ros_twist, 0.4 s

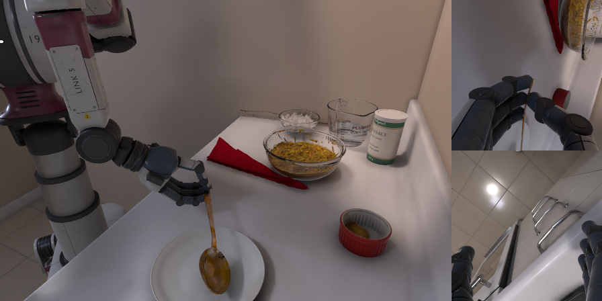R 544 -121 53, 0 0 -100, 0 100 0, 126, tips 0 -75 145, 23 74 147, 0 74 147, -23 74 147. L 411 362 71, 10 78 -62, 14 60 78, 0, tips 0 8 144, 23 -2 145, 0 -6 146, -23 -7 146. Camera 918 251 426, -84 28 -46, 33 94 -4

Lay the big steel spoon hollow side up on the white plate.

right_twist: {linear: {x: 0.000, y: 0.000, z: 0.000}, angular: {x: 0.00, y: 0.00, z: 0.00}}
right_gripper: {position: 0.126}
right_thumb: {thumb_x: 0.000, thumb_y: 0.000, thumb_z: 0.000}
right_index: {index_x: 0.000, index_y: 0.000, index_z: 0.000}
right_middle: {middle_x: 0.000, middle_y: 0.000, middle_z: 0.000}
right_ring: {ring_x: 0.000, ring_y: 0.000, ring_z: 0.000}
left_twist: {linear: {x: -0.003, y: -0.004, z: -0.081}, angular: {x: -0.12, y: -0.12, z: 0.00}}
left_gripper: {position: 0.000}
left_thumb: {thumb_x: 0.000, thumb_y: 0.000, thumb_z: 0.000}
left_index: {index_x: 0.000, index_y: 0.000, index_z: 0.000}
left_middle: {middle_x: 0.000, middle_y: 0.000, middle_z: 0.000}
left_ring: {ring_x: 0.000, ring_y: 0.000, ring_z: 0.000}
